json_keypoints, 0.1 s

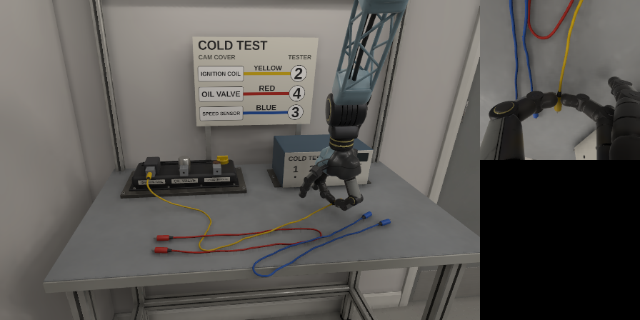R 666 -264 41, 3 -8 -100, 100 2 2, 4, tips 0 -16 157, 30 96 176, 0 11 159, -30 102 174. Camera 162 384 498, 77 -50 -39, -54 -84 1
{"arm": {"points": [663.2, -254.9, 160.3, 654.3, -264.2, 40.4, 678.3, -263.8, 41.0], "thumb": [0.0, -16.3, 157.2], "index": [30.3, 96.2, 175.6], "middle": [0.0, 11.1, 159.3], "ring": [-30.3, 101.6, 173.7]}}

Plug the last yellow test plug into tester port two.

{"arm": {"points": [668.2, -258.7, 175.6, 666.4, -269.0, 55.7, 686.1, -265.9, 56.8], "thumb": [0.0, 0.3, 146.4], "index": [30.3, 94.2, 176.3], "middle": [0.0, -15.5, 140.9], "ring": [-30.3, 100.7, 174.3]}}
